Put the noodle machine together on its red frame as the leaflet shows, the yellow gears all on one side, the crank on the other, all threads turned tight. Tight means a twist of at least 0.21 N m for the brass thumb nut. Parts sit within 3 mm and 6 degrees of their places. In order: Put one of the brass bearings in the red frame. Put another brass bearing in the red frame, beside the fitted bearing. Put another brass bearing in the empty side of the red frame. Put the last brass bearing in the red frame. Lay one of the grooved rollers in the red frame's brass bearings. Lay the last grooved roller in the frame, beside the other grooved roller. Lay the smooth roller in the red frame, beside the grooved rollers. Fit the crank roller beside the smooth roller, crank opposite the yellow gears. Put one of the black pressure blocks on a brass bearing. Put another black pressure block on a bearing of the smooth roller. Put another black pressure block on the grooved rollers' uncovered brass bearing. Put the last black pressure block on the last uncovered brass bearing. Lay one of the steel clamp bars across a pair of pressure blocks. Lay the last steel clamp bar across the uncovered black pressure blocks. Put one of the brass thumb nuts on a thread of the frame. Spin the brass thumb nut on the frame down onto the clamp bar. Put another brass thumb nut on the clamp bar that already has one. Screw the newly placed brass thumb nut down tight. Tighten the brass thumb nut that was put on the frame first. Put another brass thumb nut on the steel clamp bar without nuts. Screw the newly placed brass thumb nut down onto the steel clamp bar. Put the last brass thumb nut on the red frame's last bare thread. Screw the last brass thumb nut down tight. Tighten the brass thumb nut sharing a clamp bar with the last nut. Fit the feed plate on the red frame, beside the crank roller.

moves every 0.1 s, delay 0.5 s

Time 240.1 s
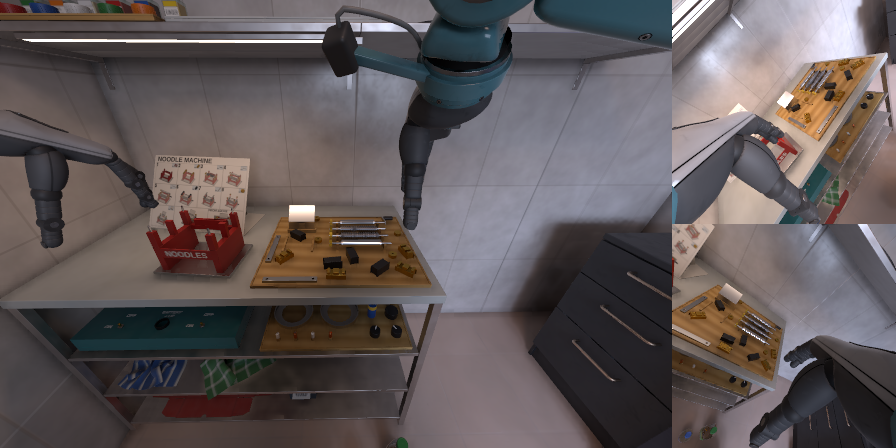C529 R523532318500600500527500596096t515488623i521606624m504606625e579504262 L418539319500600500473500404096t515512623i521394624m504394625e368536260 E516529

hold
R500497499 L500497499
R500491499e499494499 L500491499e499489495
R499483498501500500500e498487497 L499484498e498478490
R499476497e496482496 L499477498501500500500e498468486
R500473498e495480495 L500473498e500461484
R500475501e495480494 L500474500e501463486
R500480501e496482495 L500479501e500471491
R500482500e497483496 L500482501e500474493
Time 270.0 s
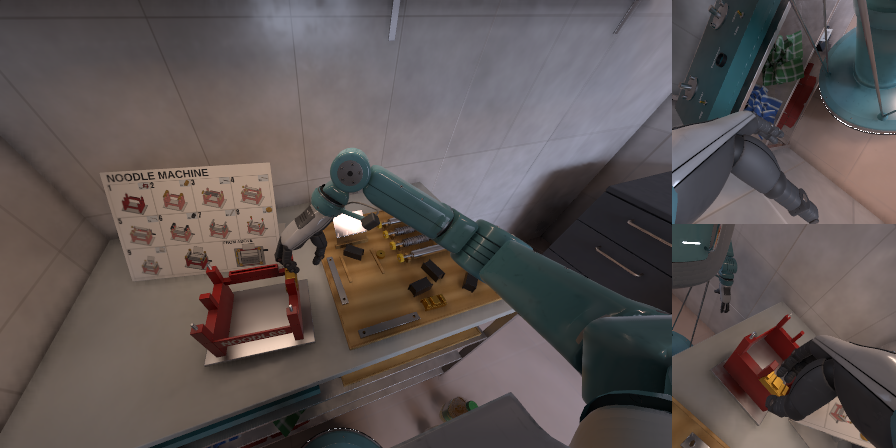C544 R485601321501600500408501461030t516525624i521569625m504572625e566579311 L422690192486589456506457410096t515512623i521394624m504394625e434582144 E483543

R554513497502471498500e535476495
R555513498502472498500e534476493
R555514498502472499500e531479490
R554515498502472499500e529480488
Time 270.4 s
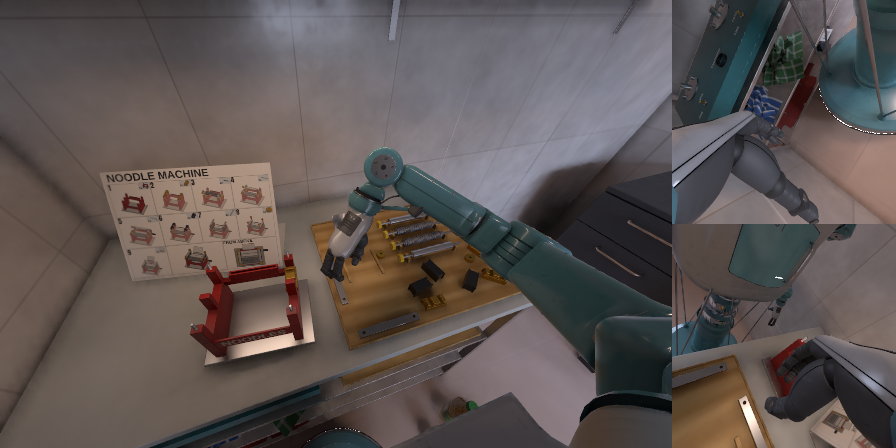C544 R504604320503600503428504431034t515522624i521571625m504572625e579578308 L422690192486589456506457410096t515512623i521394624m504394625e434582144 E483543

R553517497502473499500e527485485
R548519498501475500500e523491484
R542519498501478500500
R532517499501483500500
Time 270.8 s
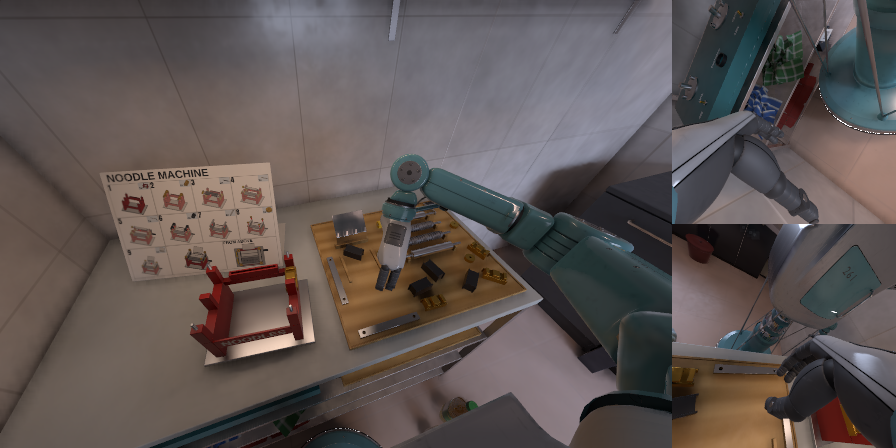C544 R531610319502600508468508406034t515522624i521571625m504572625e593570305 L422690192486589456506457410096t515512623i521394624m504394625e434582144 E483543

R520512499501489500500
R510507499501495500500
R503503500500498500500
hold
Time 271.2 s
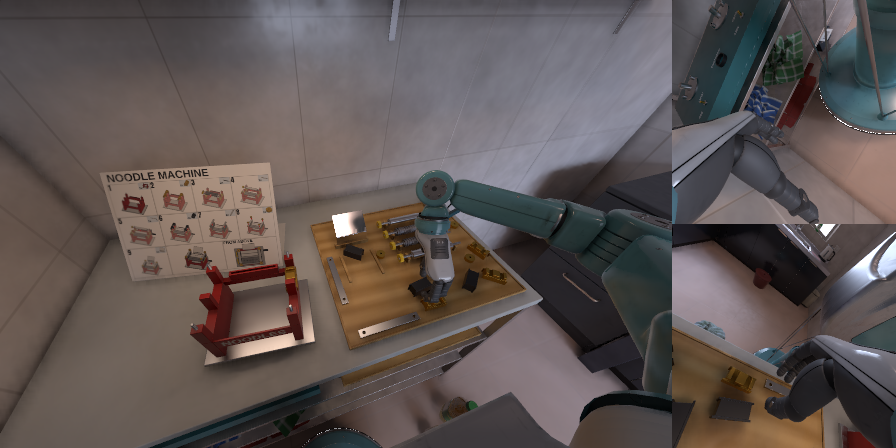C544 R553617319499599511507511401034t515522624i521571625m504572625e605564299 L422690192486589456506457410096t515512623i521394624m504394625e434583144 E483544

hold
hold
R500504500501500499500
R500510499
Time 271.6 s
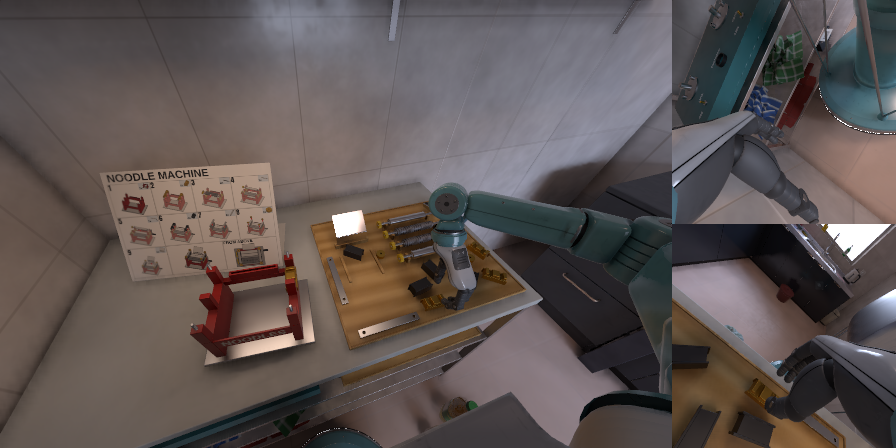C544 R563623318496599512525512404034t515522624i521571625m504572625e610563295 L422691192486589456506457410096t515512623i521394624m504394625e434583144 E483543

R500517498
R500523498
R500524500
R500521500
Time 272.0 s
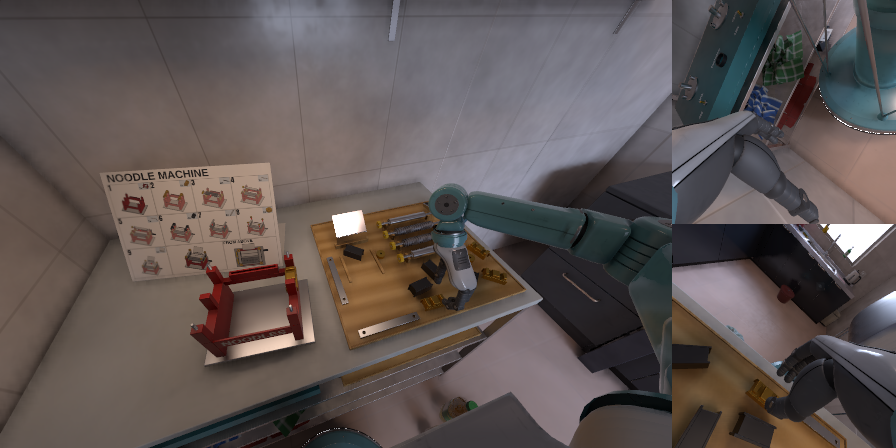C544 R563623318496599511525512404034t515522624i521571625m504572625e610563295 L422691192486589456506457410096t515512623i521394624m504394625e434583144 E483543

R500514500501500500500
R500508500
R500503500
hold
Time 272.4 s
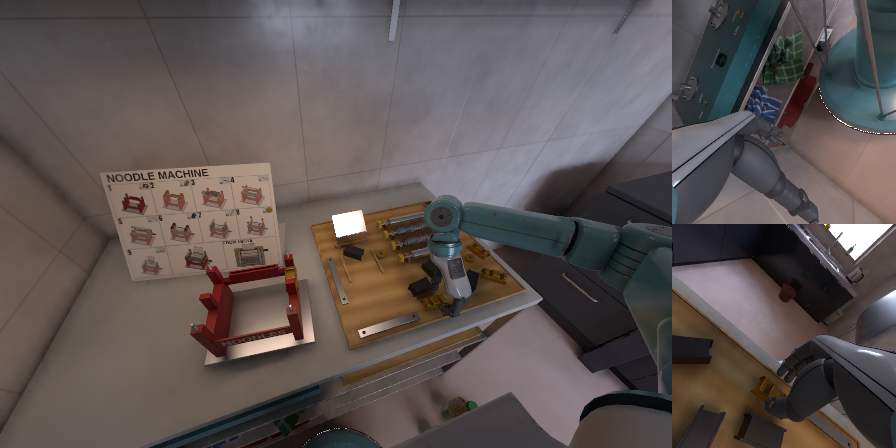C544 R563631318497599512525512404034t515522624i521571625m504572625e609565295 L422691192486589456506457410096t515512623i521394624m504394625e434583144 E483543

Rt500502500i500498500m500498500
Rt500507500i500492500m500492500
Rt500502500i500499500m501500500
Rt501508499i500496499m500499500
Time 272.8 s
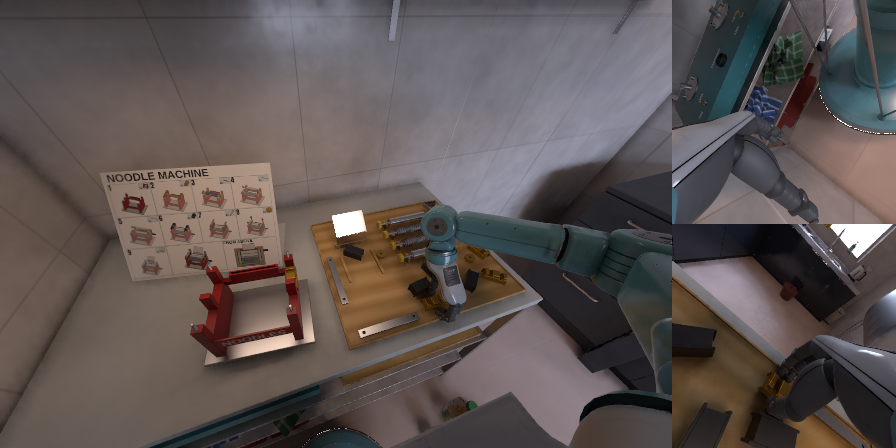C544 R563637318497599512525513404034t515522624i521571625m504572625e608568295 L422691192486589456506457410096t515512623i521394624m504394625e434583144 E483543

Rt501515496i500493498m500498499
Rt502521493i499488496m500494497
Rt501518494i499488496m500495498
Rt502519494i499485496m500493498
hold
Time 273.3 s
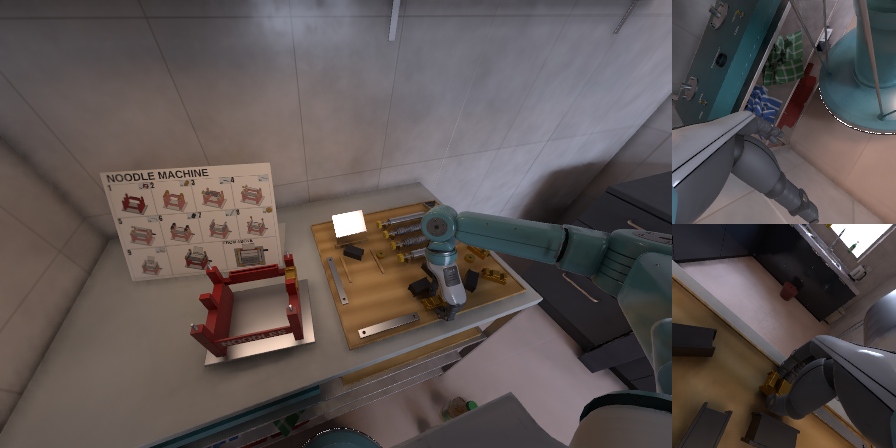C544 R563637318497599513525513404027t515525624i521567625m504567625e608568295 L422691192486589456506457410096t515512623i521394624m504394625e434583144 E483543

hold
hold
R499498500
R499495500
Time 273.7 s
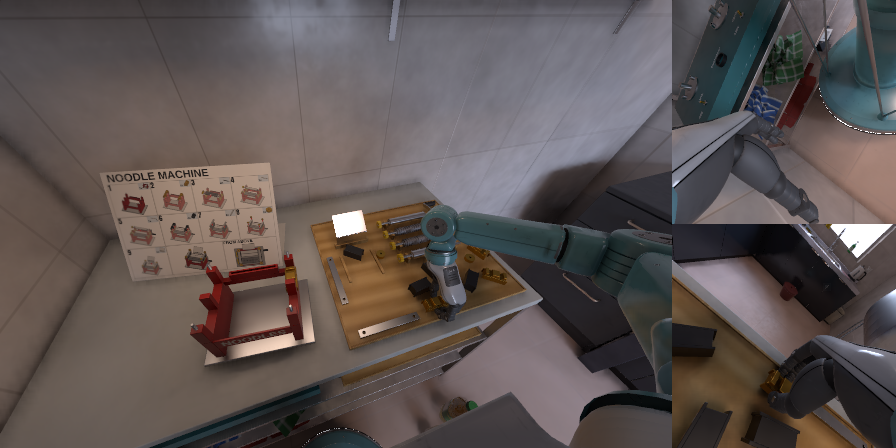C544 R563637318497599512525513404022t515530623i521567625m504567624e608568295 L422691192486589456506457410096t515512623i521394624m504394625e434583144 E483543

R499488500
R499482499500501500500
R494476494500502500500
R487473488500503500500
R477473482500505501500
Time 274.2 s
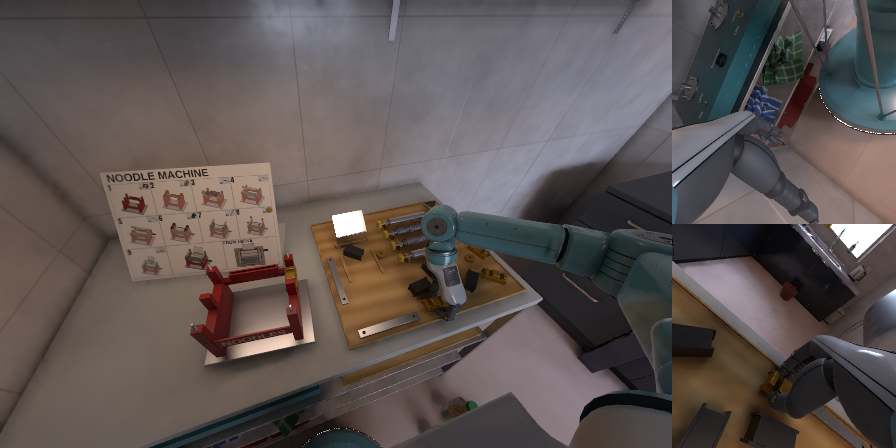C544 R563636318497599512525513404022t515530623i521566625m504567625e608568295 L422691192486589456506457410096t515512623i521394624m504394625e434583144 E483543

R469475478499508501500
R464476475499511501500
R460477475500513501500e487502512
R457478477500515501500e483503515
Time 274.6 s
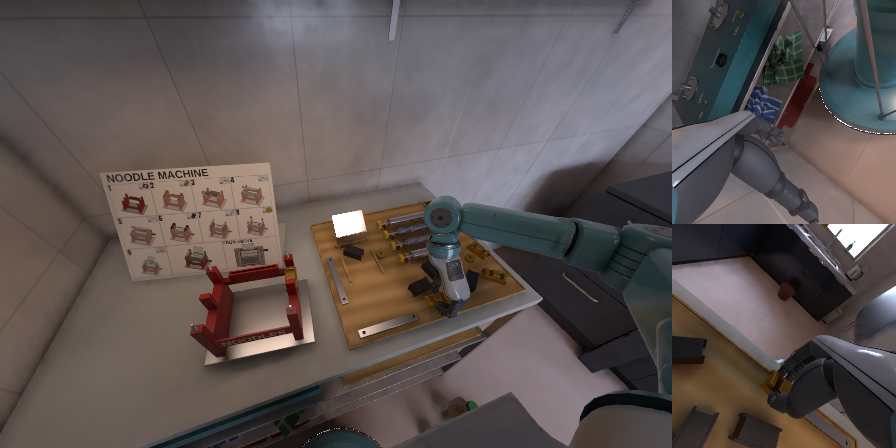C544 R561628316498599513524513404022t515529623i521566625m504567625e609566295 L422691192486589456506457410096t515512623i521394624m504394625e434583144 E483543

R455479479499517502500e479504516
R453480483499520502500
R453481486500522502500
R452482490500524503500
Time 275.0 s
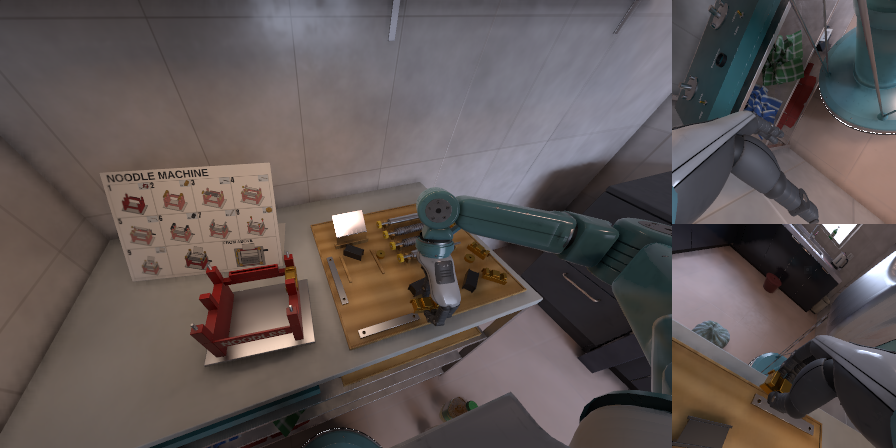C544 R547617306498599513511513401022t515529623i521566625m504567625e607565297 L422691192486589456506456410096t515512623i521394624m504394625e434583144 E483543

R452483493500526503500
R453483497500527503500
R455484501501527503500
R457485504501528503500
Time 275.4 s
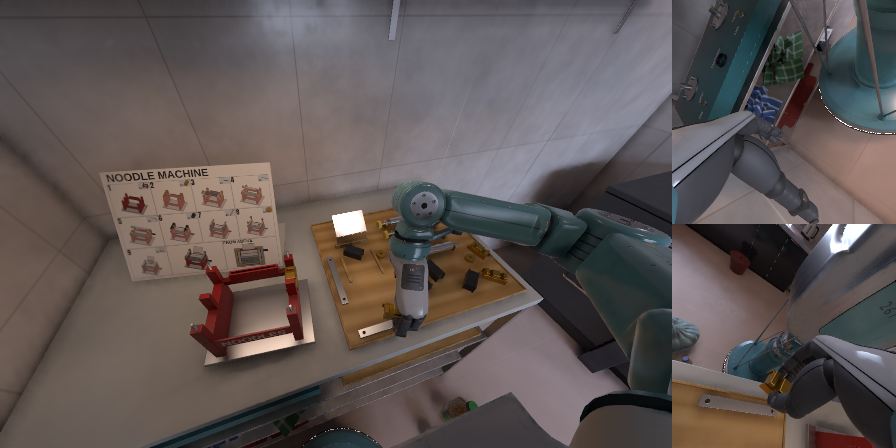C544 R531609299500599513488513402022t515529623i521566625m504567625e598567304 L422690192486589456506457410096t515512623i521394624m504394625e434582144 E483543

R458486506501528502500
R460486509502527502500
R461487510502527502500
R463490512502527502500
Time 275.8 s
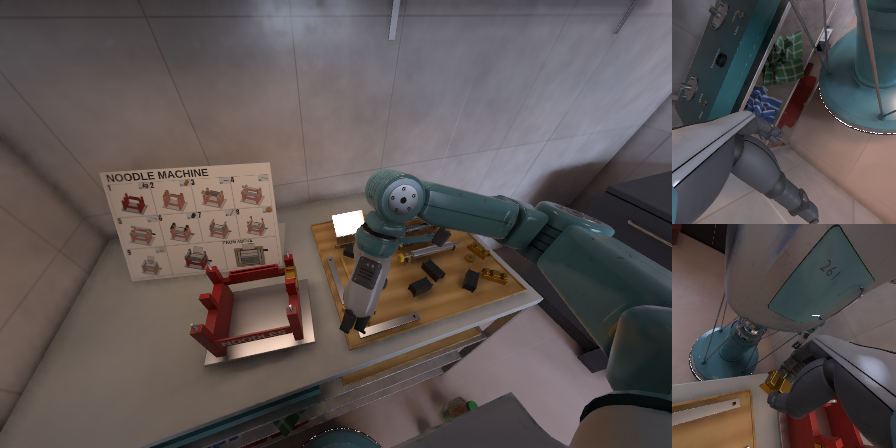C544 R511602295502599513453513413022t515529623i521566625m504567625e586568310 L422690192486589456506456410096t515512623i521394624m504394625e434582144 E483543

R466493513503526502500
R472500511503522502500
R478508509502517501500
R487513507501511501500
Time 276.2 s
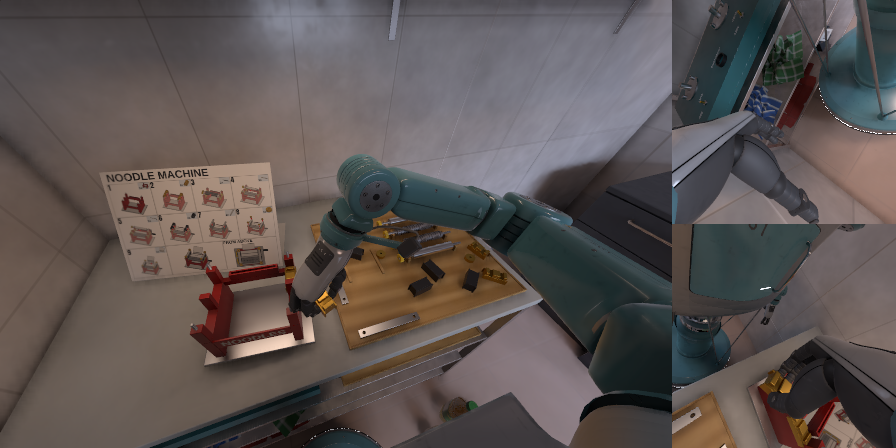C544 R491595298506599514419513443022t515529623i521566625m504567625e574567314 L422690192486589456506456410096t515512623i521394624m504394625e434582144 E483543

R494516504
R498513501501502500500
R499508500t501519494i500485495
R499503500
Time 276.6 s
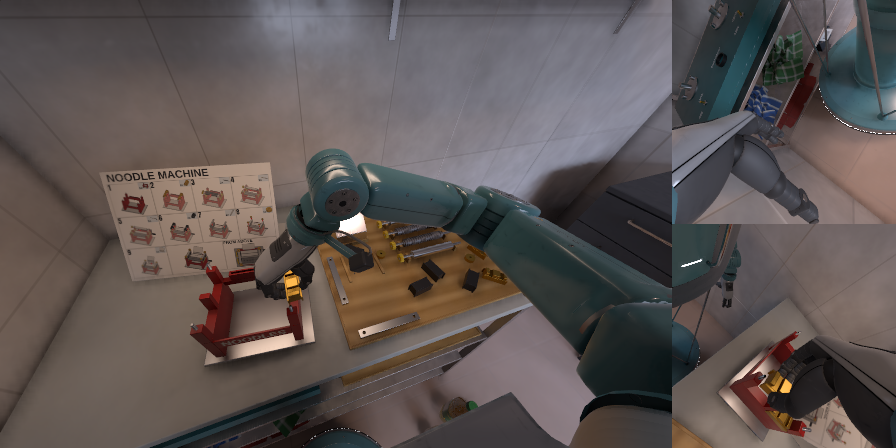C544 R478594302509599514404513474022t515530623i521566625m504567625e563566317 L422690192486589456506457410096t515512623i521394624m504394625e434582144 E483543

hold
hold
R503499500502499504500
R505498500503499507500
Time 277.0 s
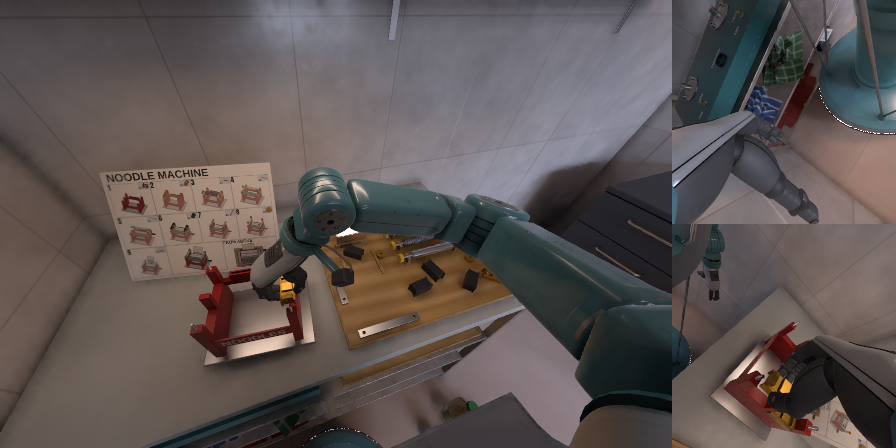C544 R475600304511598514402513482022t515529623i521566625m504567625e561569316 L422690192486589456506457410096t515512623i521394624m504394625e434582144 E483543

hold
R501500500
R500503500
R500506500
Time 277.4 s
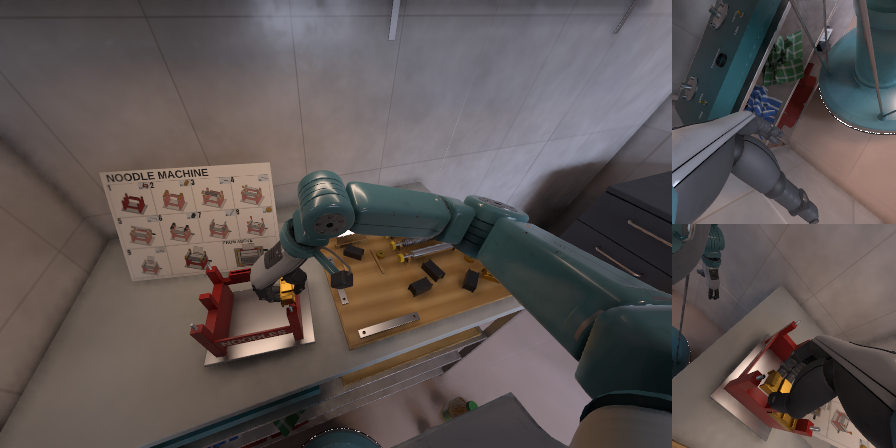C544 R475600304510598514402512482022t515529623i521566625m504567625e561569316 L422690192486589456506457410096t515512623i521394624m504394625e434582144 E483543

R501505500
R500503500
R500501498
hold
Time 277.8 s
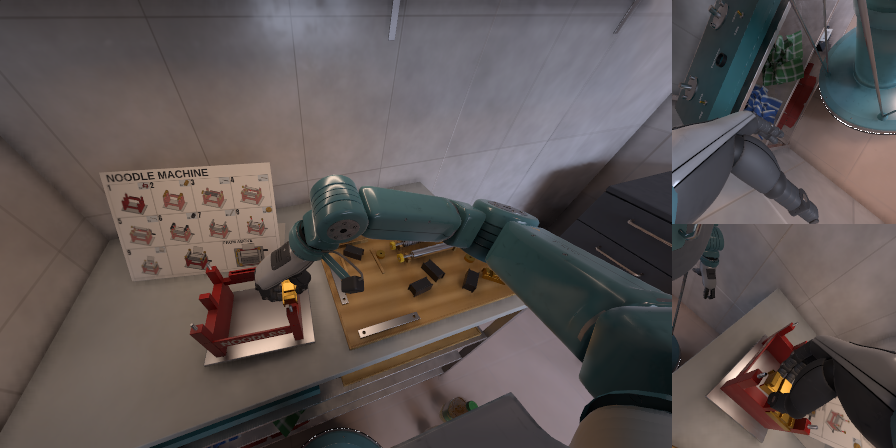C544 R476600304504599517402507481022t515529623i521566625m504567625e565571315 L422690192486589456506457410096t515512623i521394624m504394625e434582144 E483543

R501501499499500500500
R500502500496500499500e501498500
R500503502492500498500e500498500
R500505502491500498500
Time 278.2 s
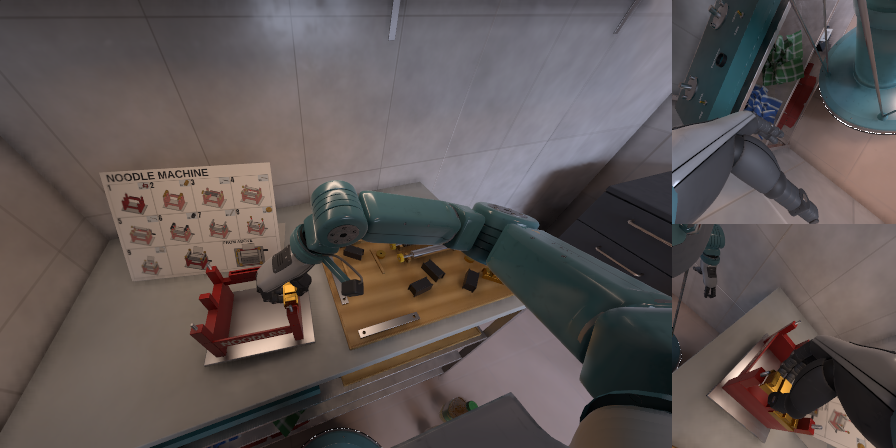C544 R476602304504599517402507481022t515529623i521566625m504567625e565572315 L422690192486589456506457410096t515512623i521394624m504394625e434582144 E483543

R500511502494500499500
R500517501
R500519501
R500519501t503519494
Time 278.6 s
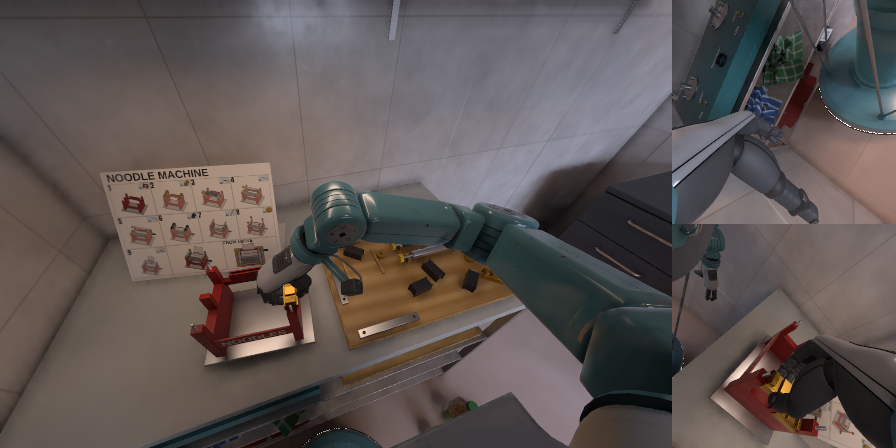C544 R476604304505599512402508481022t514529623i521566625m504567625e565572314 L422691192486589456506457410096t515512623i521394624m504394625e434583144 E483543

R501515500
R501510500
hold
R500501500
